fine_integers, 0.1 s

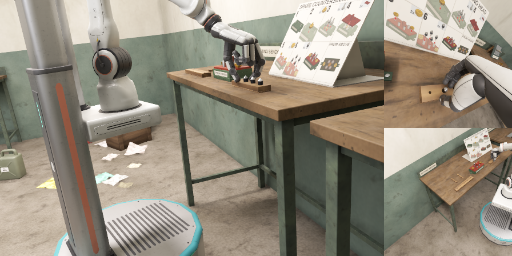R 380 -386 900, 3 -4 -100, 61 -79 5, 32, tips 21 40 177, 33 93 178, 9 93 178, -14 57 93, -30 55 84. Base. Camera -375 -1227 1058, 50 82 -28, 83 -55 -11
37960,-38571,89977,29308,9896,185,3179,2117,4011,17651,3325,9333,17814,930,9306,17811,-1418,5706,9345,-3025,5528,8434,0,0,0

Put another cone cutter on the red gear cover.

37978,-38583,90001,29318,9899,196,2279,2117,4508,17651,3325,8833,17814,929,8806,17810,-1425,5697,9339,-2988,5534,8411,0,0,1
